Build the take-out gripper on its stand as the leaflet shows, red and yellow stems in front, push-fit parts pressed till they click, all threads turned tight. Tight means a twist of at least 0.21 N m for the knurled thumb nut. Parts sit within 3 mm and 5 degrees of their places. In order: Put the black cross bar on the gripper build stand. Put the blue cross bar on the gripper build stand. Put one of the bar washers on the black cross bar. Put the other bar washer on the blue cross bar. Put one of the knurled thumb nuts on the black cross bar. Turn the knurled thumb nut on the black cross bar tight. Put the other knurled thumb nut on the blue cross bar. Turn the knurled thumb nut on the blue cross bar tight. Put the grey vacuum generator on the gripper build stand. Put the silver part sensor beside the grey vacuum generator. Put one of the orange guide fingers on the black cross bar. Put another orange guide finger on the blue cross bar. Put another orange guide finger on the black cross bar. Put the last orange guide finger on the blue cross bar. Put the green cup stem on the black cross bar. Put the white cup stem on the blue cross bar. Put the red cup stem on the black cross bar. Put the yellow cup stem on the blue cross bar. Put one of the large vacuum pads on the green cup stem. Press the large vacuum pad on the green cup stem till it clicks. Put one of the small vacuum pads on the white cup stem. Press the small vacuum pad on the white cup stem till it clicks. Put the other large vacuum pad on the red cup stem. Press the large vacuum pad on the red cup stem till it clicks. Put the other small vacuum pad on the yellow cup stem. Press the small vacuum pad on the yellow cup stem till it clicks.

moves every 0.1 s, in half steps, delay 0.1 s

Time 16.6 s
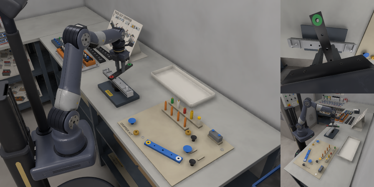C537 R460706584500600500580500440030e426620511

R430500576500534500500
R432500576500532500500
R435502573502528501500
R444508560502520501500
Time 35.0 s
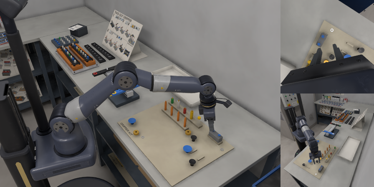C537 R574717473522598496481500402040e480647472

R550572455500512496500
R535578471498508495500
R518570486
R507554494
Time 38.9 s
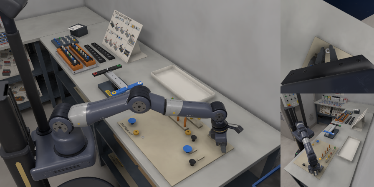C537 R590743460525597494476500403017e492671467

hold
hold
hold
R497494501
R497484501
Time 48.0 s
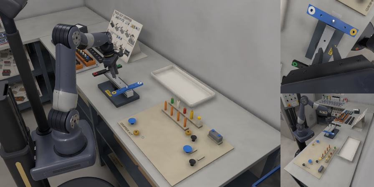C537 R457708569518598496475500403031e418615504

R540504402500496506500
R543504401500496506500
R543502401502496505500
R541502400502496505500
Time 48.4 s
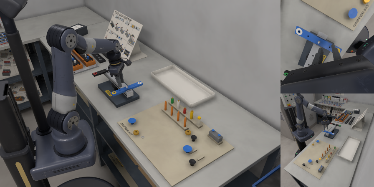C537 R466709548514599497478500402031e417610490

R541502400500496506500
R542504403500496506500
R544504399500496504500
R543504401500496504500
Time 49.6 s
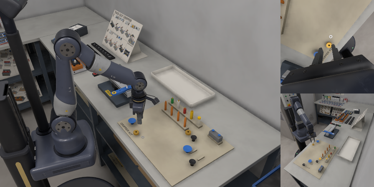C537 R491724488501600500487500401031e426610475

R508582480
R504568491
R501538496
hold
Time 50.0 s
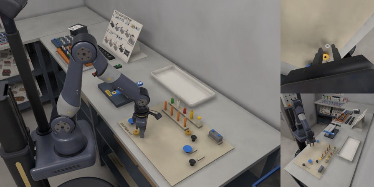C537 R493740484500600500488500401031e441615476

R498500499
hold
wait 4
R499500502
hold
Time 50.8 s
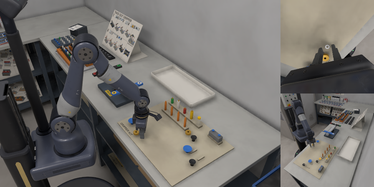C537 R493741484500600500488500401031e442616476

hold
hold
R499500497500502500500
R499506497500508500500
R499510497500512500500
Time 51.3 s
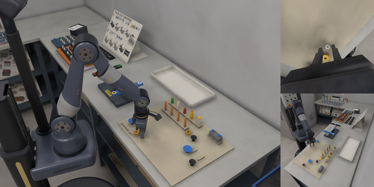C537 R493741484500600500486500401031e442616476

R499510497500514500500
R499510497500510500500
R499510497
R498510499
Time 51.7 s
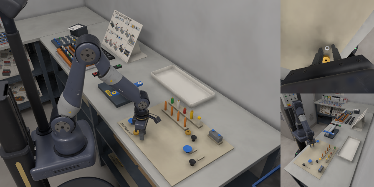C537 R493744484500600500478500402031e444617476

R498510499
R500500500
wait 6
R498502499
hold
hold
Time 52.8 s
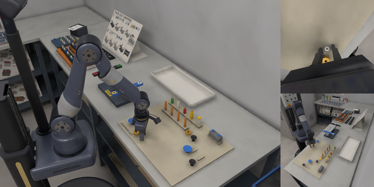C537 R493744484500600500478500402031e445617477

R498502499502500501497
hold
R500502500501500498497
hold
R500502500500500500497
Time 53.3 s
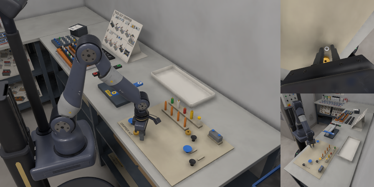C537 R493744483500600500478500402025e445617476

hold
R500502500500500500497
hold
R500502500502500501497
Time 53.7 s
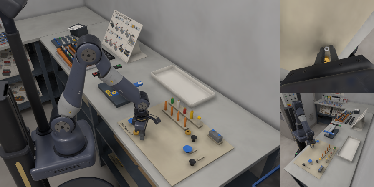C537 R493744483500600500478500402020e445617477

hold
R500502500501500498497
hold
R500502500500500500500
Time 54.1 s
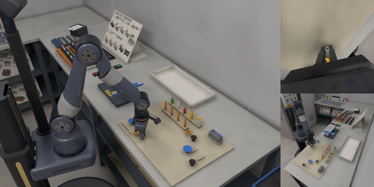C537 R493744483500600500478500402015e445617476

hold
R500496500
R500486500
R496468509
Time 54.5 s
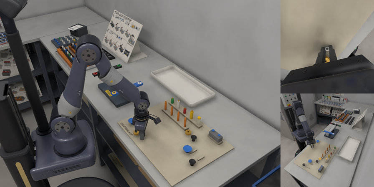C537 R493744483500600500478500402015e445617476

R492452525
R487444544500498500500
R480444563
R476448577500496500500
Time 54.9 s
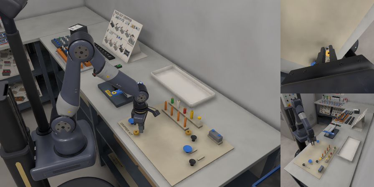C537 R491735489500600500479500402015e437613477

R475452585
R475456587502496501500
R473460586502496501500
R473462586502496501500
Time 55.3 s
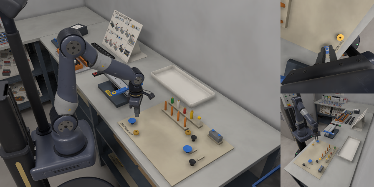C537 R486724507501600500481500402015e428611481

R475460587502496501500
R474460589499496502500
R475462587499496502500
R474464589502496501500
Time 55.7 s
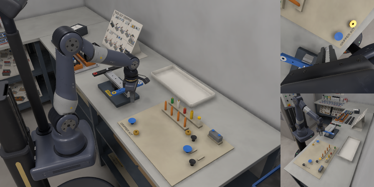C537 R480715526501600499484499401015e424611485

R474468589502496501500
R475476587
R474490582502498501500
R479508565502498501500
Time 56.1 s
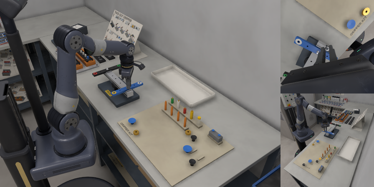C537 R475708546501600499487499401015e424612491

R489524539
R495526517
hold
R498502499
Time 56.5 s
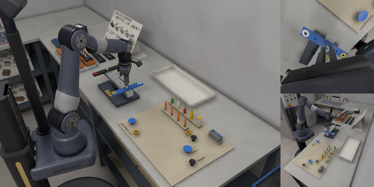C537 R472712556500600499487499401015e426614498

hold
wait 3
R501498496
hold
hold
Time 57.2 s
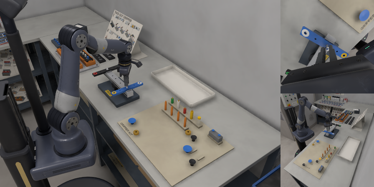C537 R472713556500600500487500401015e426614498

hold
R499502497
R498506499
R498510499498500499500
R500510500
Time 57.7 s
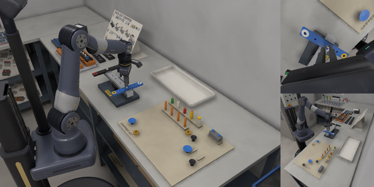C537 R472713556500600500487500401015e426614498

R500510500
R499510497
R499510497
R501510498
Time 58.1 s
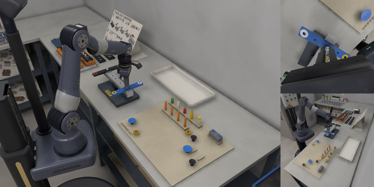C537 R472716556501600499487499401015e427615499

R501510498
R499510497
R499510497
R501510498
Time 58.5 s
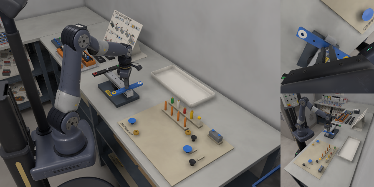C537 R472718556500600499487499401015e428615500

R501498498
hold
hold
hold
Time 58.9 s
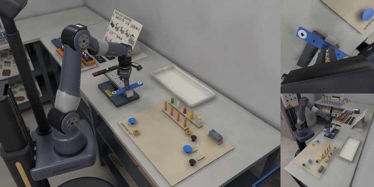C537 R472718556500600499487499401015e428616500

hold
hold
R499500497500500500529
hold
hold
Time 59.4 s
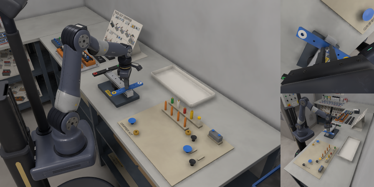C537 R472718556501600499487499401020e428615500

hold
hold
hold
R501496498
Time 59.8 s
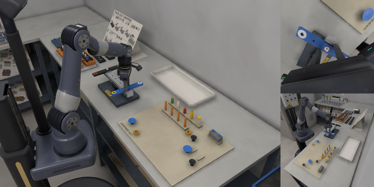C537 R472718556501600499488499401044e428615500

R501480498
R505464493500498500500
R524456477500492500500
R546462458500484500500
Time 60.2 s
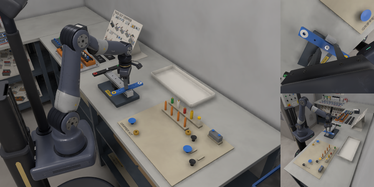C537 R472714556501600499488499401044e427615499

R564474441500474500500
R573488434500466500500
R573498434500464500500
R567504438500464500500
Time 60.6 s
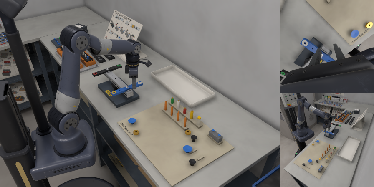C537 R483709547500600499503499400044e430614493

R563506443500464500500
R562506445500464500500
R560506446501464498500
R556504449501464498500
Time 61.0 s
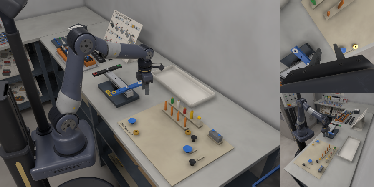C537 R500710532500600500534500406044e436615491

R556504449498462499500
R556506449498462499500
R556506449501464498500
R555504448501464498500
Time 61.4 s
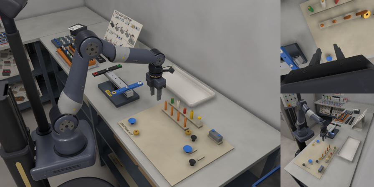C537 R512711521500600500559500419044e443618489

R555504448498464499500
R555506448498464499500
R556508449501464498500
R559508448501464498500
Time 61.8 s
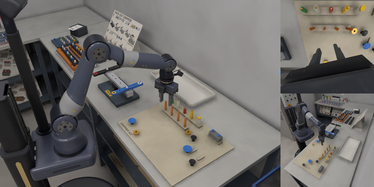C537 R525712510500600500579500439044e451622486

R560514444500464500500
R561522442500464500500
R562534445499464497500
R560550446499464497500
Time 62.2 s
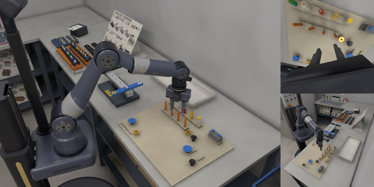C537 R538716499499600500593501463044e462628482

R548568454501468498500
R537580465501476498500
R518572481498488499500
R506554491498496499500
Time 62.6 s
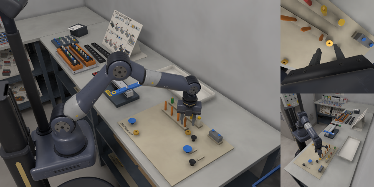C537 R550730489500600501599500486044e473639479

R501528498
hold
R498498499
hold
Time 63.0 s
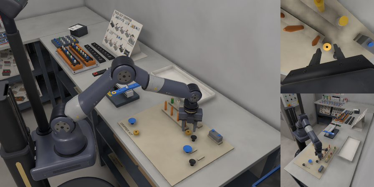C537 R551738488500600500599500488044e476642479

hold
hold
R497498501
hold
R497498501
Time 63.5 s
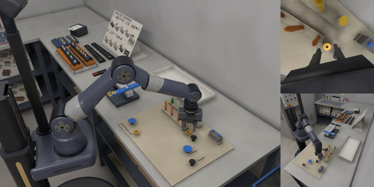C537 R551738488500600500599500488044e476642479

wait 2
R498502499
R498518499
R498534499
R498526499
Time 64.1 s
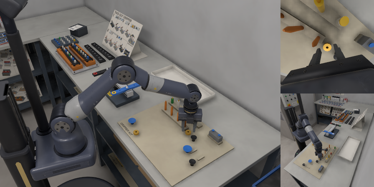C537 R551739488500600500599500488044e477643479

hold
hold
hold
R498500499500500500460
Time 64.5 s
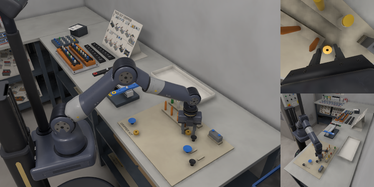C537 R551743488500600500599500488044e478644479

R498500499500500500460
R498498499501500498463
hold
R498496499500500500500
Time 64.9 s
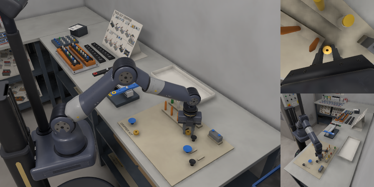C537 R551743488500600500599500488029e478644479

R498486499
R498472499
R496448500
R493426506
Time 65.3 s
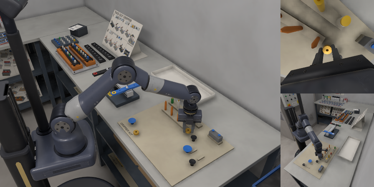C537 R551740488500600500599500488029e477643479

R483406517500494500500
R472400528500488500500
R458410542500484500500
R446428556499482502500
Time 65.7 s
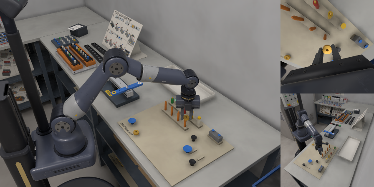C537 R546719493501600500600499493029e469634480

R435448567501482503500
R430466574502480501500
R424482578500478500500
R423492582500478500500
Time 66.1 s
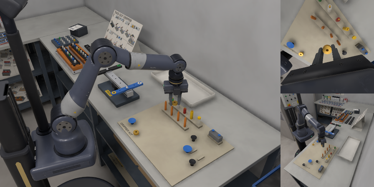C537 R532709508500600500600500509029e457625485

R423496582502476501500
R424498578502476501500
R424498580500474500500
R424498580500474500500
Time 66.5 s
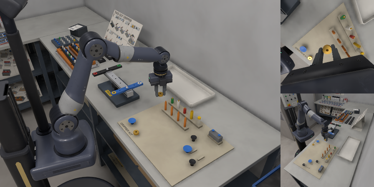C537 R517709524501600500597499524029e446620490

R421498581502474501500
R422498579501474503500
R424496580499474502500
R424498580500474500500
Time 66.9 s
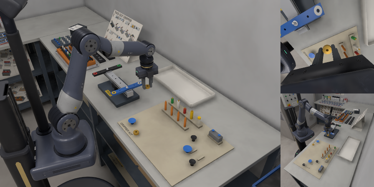C537 R500709542500600500590500543029e438617496

R421498581502472501500
R424498580502472501500
R424498580502474501500
R424498580502476501500
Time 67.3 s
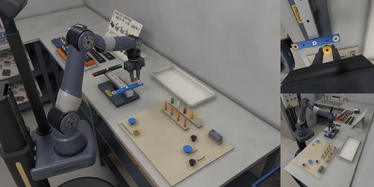C537 R482708562500600500578500563029e433617502

R424498578500476500500
R424498578500476500500
R424498578502478501500
R424498578502478501500
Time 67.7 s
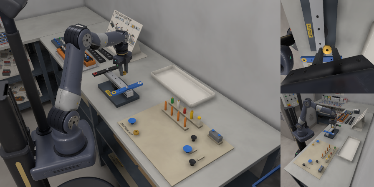C537 R465708580501600500565500576029e428620510

R424498578502480501500
R425500576499482502500
R429502573499482502500
R432508570502484501500
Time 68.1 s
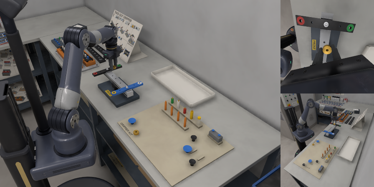C537 R448709598500600499552501585029e423624520

R447512552502490501500
R465516536502494501500
R482510519502496501500
hold
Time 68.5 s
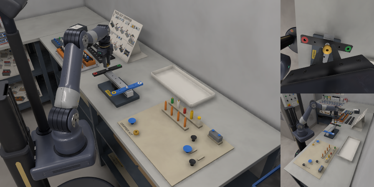C537 R438712609500600500546500589029e420630529

hold
hold
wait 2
R501498496
hold
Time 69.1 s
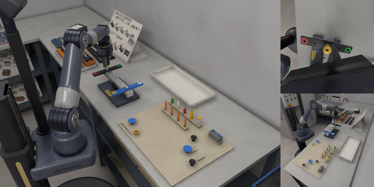C537 R438712609500600500546500589029e419631530

R501498496
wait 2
R499500497
R499504497
R499510497500494500500
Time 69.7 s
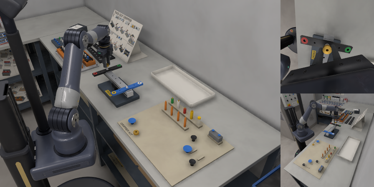C537 R438712609500600500546500589029e420631530

R501508498500460500500
R501504498501424498500
R501502498501410498500
R498502499500408500500
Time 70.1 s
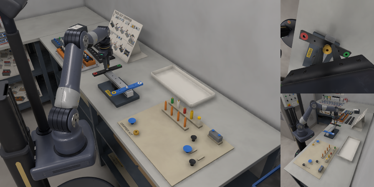C537 R438714609500600500517500599029e420631530

R498502499500406500500
R501502498503404499500
R501504498503426499500
R499502497500496500500
